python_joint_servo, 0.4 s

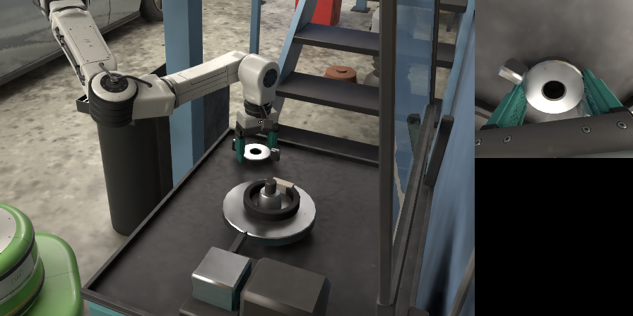R joints 88 69 -94 108 69 -93 -71, 721 -326 821, 0 0 -100, -100 -1 0, 77. Torso joints 375. Camera 260 -1309 1515, 32 77 -55, 93 -37 2
arm.servo_j([1.541, 1.212, -1.639, 1.886, 1.211, -1.618, -1.235])
arm.gripper.move(0.077)
torso.move(0.375)

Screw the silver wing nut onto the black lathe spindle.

arm.servo_j([1.564, 1.287, -1.584, 1.889, 1.298, -1.646, -1.352])
arm.gripper.move(0.067)
torso.move(0.376)
